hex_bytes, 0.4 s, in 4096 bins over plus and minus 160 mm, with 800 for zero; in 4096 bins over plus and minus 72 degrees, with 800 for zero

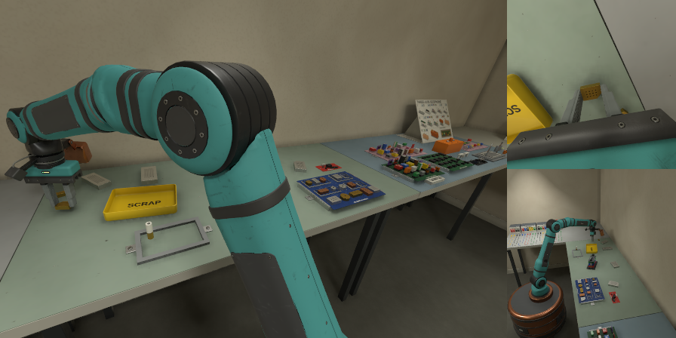R -506 409 538, 0 100 0, -99 0 -15, 34. Base. Camera 436, 4 44 90, 100 -8 0

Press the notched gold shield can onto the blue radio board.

73C3EF4478048008B0FFF800800800
